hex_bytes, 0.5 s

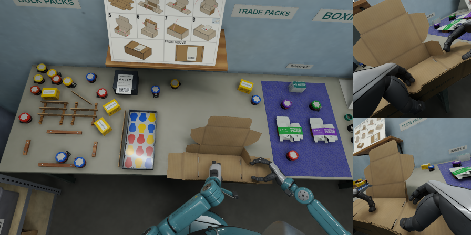R 415 1058 200, -84 54 8, 10 0 100, 50, tips 15 14 124, 21 78 126, 4 79 125. L 247 1073 175, 28 96 -3, -1 -3 -100, 54, tips 15 -12 124, 21 -81 125, 4 -82 125. Base. Camera 1095, 5 92 40, 100 -5 0

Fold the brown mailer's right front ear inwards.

75B5B974C66481E8EB7A180080080080080F7FD80080080080080080080080080068C80080480E800800800800800800800800800
